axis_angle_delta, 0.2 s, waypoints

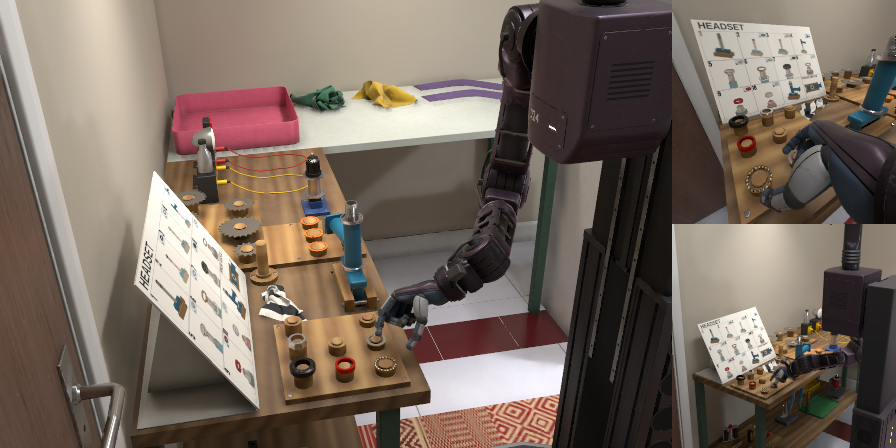R 366 25 862, 50 44 -75, 66 -75 0, 33, tips 13 8 105, 12 71 105, 5 37 62, -8 34 56, -18 33 50. Base. Camera 611 913 1557, -15 -88 -46, -98 19 -4

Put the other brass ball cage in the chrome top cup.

position: -0.1 0.4 -0.2; rotation: 0.51 -0.35 -0.78 0.8; gripper: 3.3; thumb: 0.0 0.0 0.0; index: 0.1 0.1 0.0; middle: 0.0 0.0 0.0; ring: 0.0 0.0 0.0; little: 0.1 0.0 0.0
base: 0.0 0.0 0.0
